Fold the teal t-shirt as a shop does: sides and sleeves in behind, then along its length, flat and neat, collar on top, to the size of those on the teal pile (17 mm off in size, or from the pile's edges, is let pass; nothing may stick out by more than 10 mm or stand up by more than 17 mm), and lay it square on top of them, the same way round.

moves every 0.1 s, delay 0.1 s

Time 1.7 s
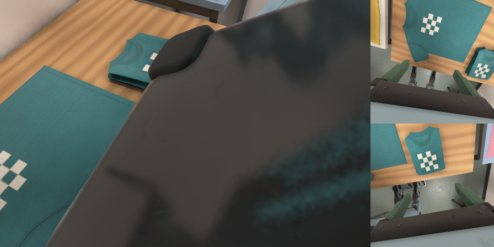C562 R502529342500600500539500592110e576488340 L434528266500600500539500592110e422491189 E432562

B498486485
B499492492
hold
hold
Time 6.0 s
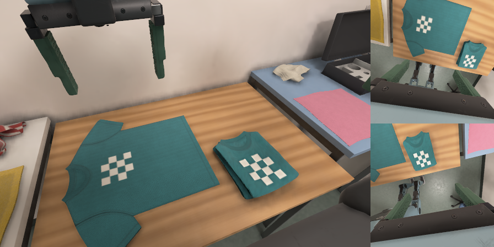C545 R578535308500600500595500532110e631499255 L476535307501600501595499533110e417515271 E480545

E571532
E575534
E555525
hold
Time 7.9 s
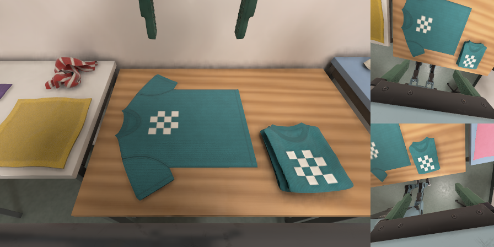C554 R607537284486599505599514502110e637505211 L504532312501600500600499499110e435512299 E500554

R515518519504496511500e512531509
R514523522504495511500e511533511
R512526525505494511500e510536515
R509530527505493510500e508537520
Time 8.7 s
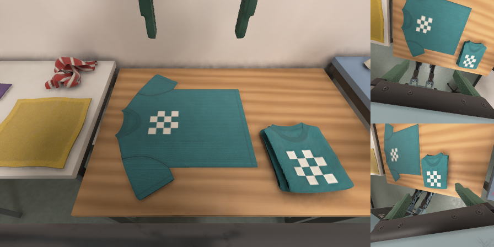C554 R614561306453588511587543524110e645536225 L503531312501600500600499499110e435512299 E500554

R480540538505487505500e492530538
R474541539504485504500e488528543
R468541539504484503500e484525545
R463538538505484501500e480521546
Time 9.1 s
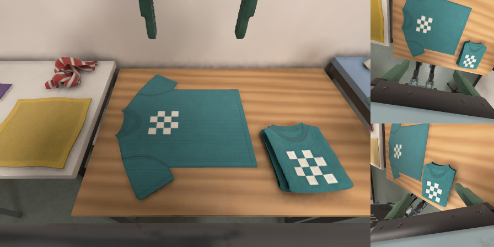C554 R605580322445583505576548543110e642550242 L504532312501600500600499499110e435512299 E500554

R459535536505483498500e477515545
R456532534505481496500e473510546
R455528532506481495500e471505545
R456524530506481494500e469500542
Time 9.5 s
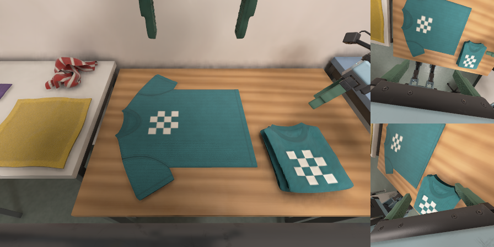C554 R587595337447585495562542566110e632557262 L504532312501600500600499499110e435512299 E500554

R458520527506481492500e468496539
R460517525507481491500e467493536
R463513523507481490500e466490533
R467509521507481489500e466487529
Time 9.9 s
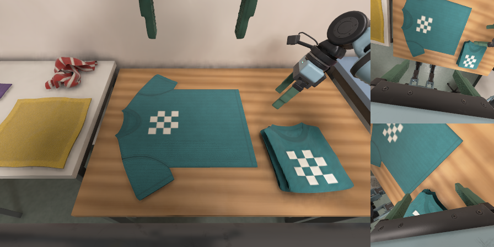C554 R569603349460591489544529585110e618556280 L504532312501600500600499499110e435512299 E500554

R471507520507482488500e467487525
R476503519508484489500e470486522
R480500517507486489500e472486518
R483498516507487490500e474485515
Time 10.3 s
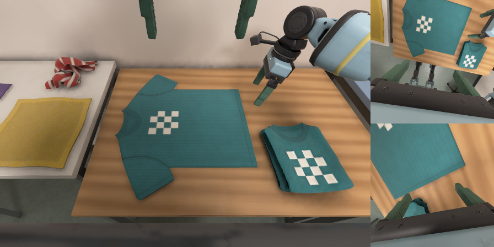C554 R557605358479597491523514596110e603551291 L504532312501600500600499499110e435512299 E500554

R485497514506488490500e476487512
R489496513505490491500e479488510
R491496511504492493500e483490507
R493495509504494494500e487492505
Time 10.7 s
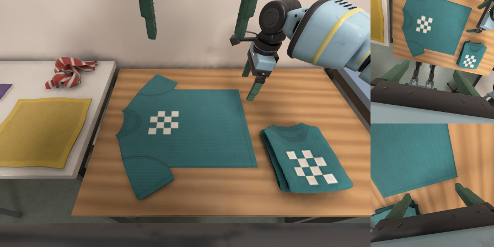C554 R552604363493600496509505599110e593545297 L504532312501600500600499499110e435512299 E500554

R495496506503495495500e490494503
R498499503502497497500e495496502
R499499502
hold
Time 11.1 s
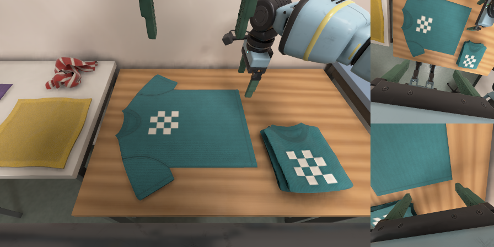C554 R550603366500600500502500600110e588542299 L504532312501600500600499499110e435512299 E500554

hold
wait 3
R501500500
R502500500
hold
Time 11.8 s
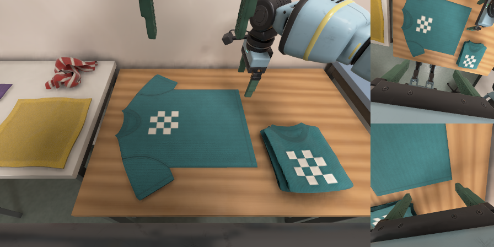C554 R549603366500600500502500600110e588542299 L504532312501600500600499499110e435512299 E500554

hold
hold
L498503502500498500500
R500501500500500500496 L496507504500497500496e494497499
R500503500 L493512508500494500500e488496498
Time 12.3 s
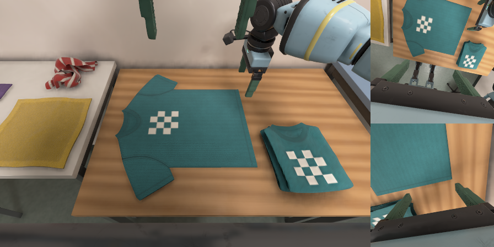C554 R550603366500600500502500600110e588542299 L503532312501600500600499500110e435512299 E500554

R500503500500500500496 L489516511500491500494e485496498
R500503500 L486522514500488500500e480496497
R499505500500500500495 L483527517500486500495e478493495
R499506500 L481529519500485500500e479494495
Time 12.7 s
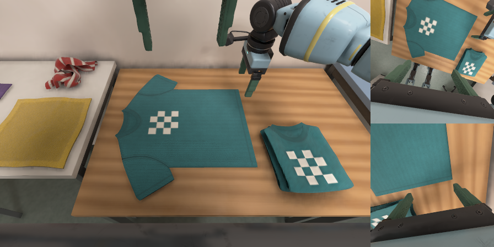C554 R550604366500600500502500600102e588543299 L499539317500600500599500513102e428510298 E500554

R500506500500500500495 L480530520500484500495e481500497
R500505500 L481531520500484500500
R500506500499500500495 L480533521500483500496
R500506500 L480532520500483500500
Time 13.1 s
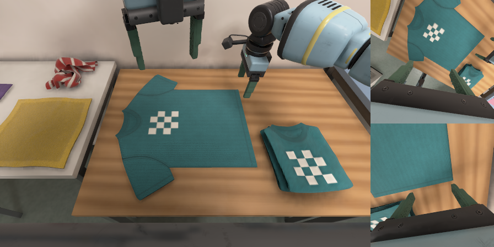C554 R550606366500600500502500600092e588544299 L492551324500600500595500533092e420511297 E500554

R500505500500500500496 L480532520500483500495
R500505500 L480532520501483500500
R501506500500500500495 L480532521501483500495
R500506500 L480532521500483500500
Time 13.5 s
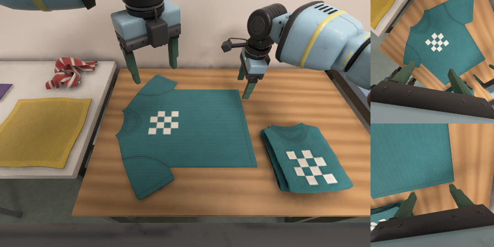C554 R550609366500600500502500600083e588545299 L482567335500600500581500558083e414518298 E500554

R500506500500500500495 L480532521500483501495
R500506500 L480532520500484501500e493513500
R500506500500500500495 L480532520500484500495e495513501
R500505500 L480531520501483500500
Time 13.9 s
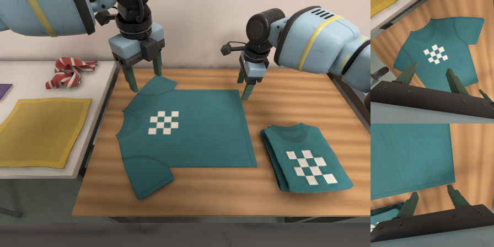C554 R550611366500600500502500600073e587547299 L474581344500600500564500577073e411525299 E500554

R500505500500500500495 L480532520501483500495
R500506500 L480531520500483500500
R500506500500500500495 L480532520500483500495
R500505500 L480532520501483500500
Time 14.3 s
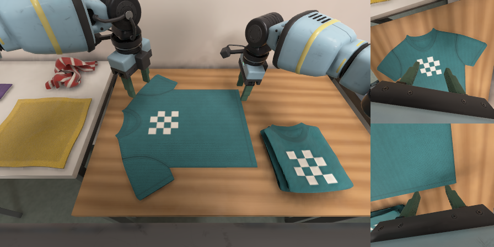C554 R550614366500600500502500600063e587548299 L465594352500600500542500591063e410532299 E500554

R500505500500500500496 L481531520501484500496
R500505500 L482530519500485501500
R500505500500500500497 L483528518500486501497
R500505501 L485524516501487500500
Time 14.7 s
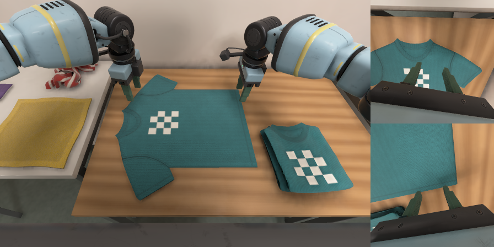C554 R550616366500600500502500600054e587549299 L457608361500600499519501598054e412540300 E500554

R500504500 L487519512501489500500
R500502500 L491513508500493500500
L495508505500496500500
L499504503
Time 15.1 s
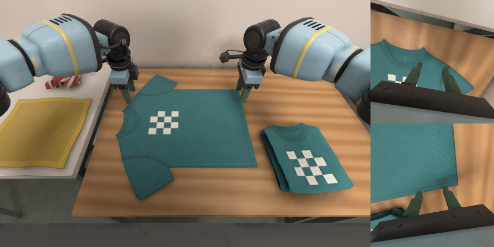C554 R550617366500600500502500600051e586550299 L451616367500600499503501600051e415546301 E500554

hold
L500500500
hold
hold
hold
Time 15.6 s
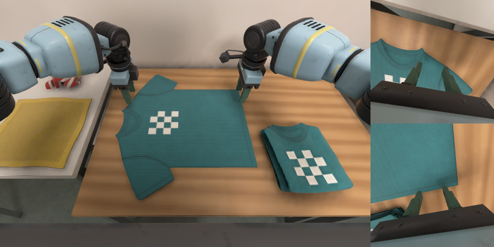C554 R550617366500600500502500600051e586550299 L451617368500600500502500600051e415547301 E500554

L501500500
hold
L501500500
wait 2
R500503500 L500501500
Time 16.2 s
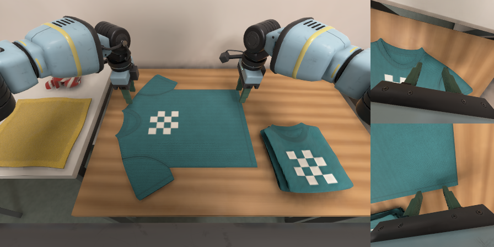C554 R550617366500600500502500600051e586550299 L451617368500600500502500600051e416547301 E500554

R500505500 L500504500
R501508500 L501508499
R501511500 L501510499
R501514499 L501512499
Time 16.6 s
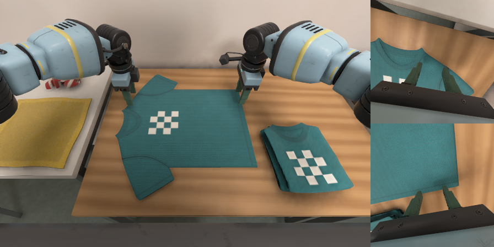C554 R550620366500600500502500600051e586551299 L452620367500600500502500600051e416547301 E500554

R500514499 L500512499
R500513500 L500512499
R501512500 L500511499
R501509500 L501509499
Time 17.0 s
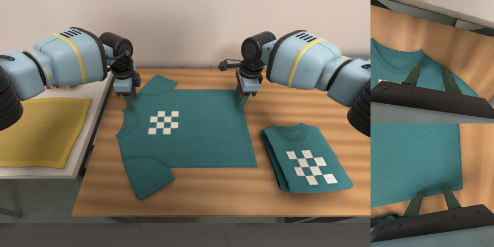C554 R550626366500600500502500600051e585554299 L452625367500600500502500600051e417550301 E500554

R501506500 L501505500
R500503500500500500497 L500502500500500500497
L500502500500500500496
R500501500500500500490
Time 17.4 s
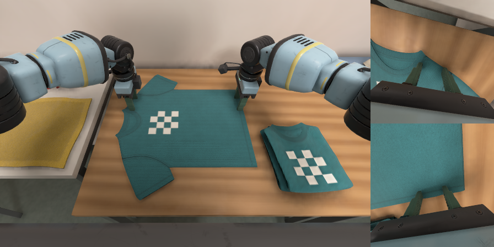C554 R550628366500600500502500600048e585556299 L452626367500600500501500600047e417551301 E500554

L500502500500500500503
R501501500500500500510
hold
hold
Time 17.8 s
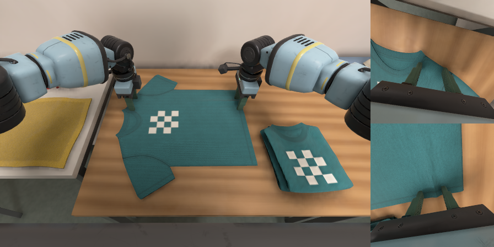C554 R550628366500600500502500600046e585556299 L452626367500600500501500600050e417551301 E500554

hold
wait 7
R500502501500500500495 L500502500500500500495
R500502501500500500490 L500502500500500500490
hold
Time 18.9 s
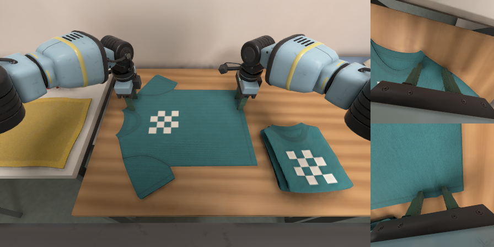C554 R551628366500600500502500600045e585556299 L452626367500600500501500600049e417551301 E500554

R500502500500500500497 L500502500500500500497
hold
hold
R500502500500500500496 L500502501500500501496
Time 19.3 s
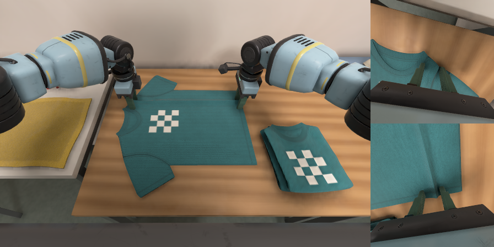C554 R551628366500600500502500600038e585556299 L452626367500600500501500600037e417551301 E500554

hold
hold
L500502500
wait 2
R500502500500500500497
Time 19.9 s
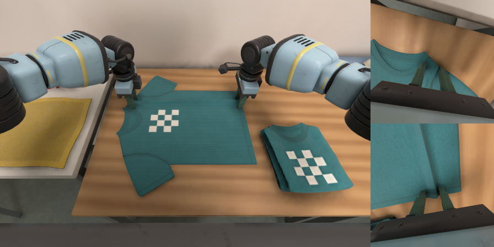C554 R551628366500600500502500600034e585556299 L452626367499600500501500600033e417551301 E500554

R500502500500500500490
R500502500500500500505
R500502501500500500509
hold
